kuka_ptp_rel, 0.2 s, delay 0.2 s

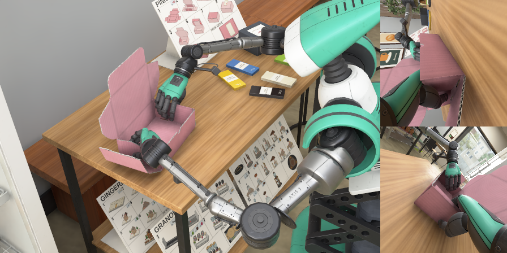R joints 101 39 -71 88 104 -53 -43, 657 -29 25, 21 22 -95, 16 95 25, 3, tips 16 39 122, 23 57 124, 4 57 124, -13 58 122, -27 60 110. L joints 81 53 -48 92 101 -51 -96, 708 172 24, 75 -16 -65, 19 98 -3, 0, tips 12 -39 124, 21 -53 125, 4 -52 125, -13 -51 122, -28 -52 109. Torso joints 56. Base. Camera 213 1254 1040, 22 -75 -62, -97 -24 -6

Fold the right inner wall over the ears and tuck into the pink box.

R: PTP_REL {A1 -0.66, A2 2.40, A3 -2.31, A4 5.62, A5 -11.36, A6 6.27, A7 7.09}
R: GRIP(0.0)
R: SET_thumb({thumb_x 0.1, thumb_y -2.4, thumb_z 1.1})
R: SET_index({index_x 0.0, index_y 2.7, index_z 0.8})
L: PTP_REL {A1 0.07, A2 -0.14, A3 -0.05, A4 -0.18, A5 -0.04, A6 -0.05, A7 -0.03}
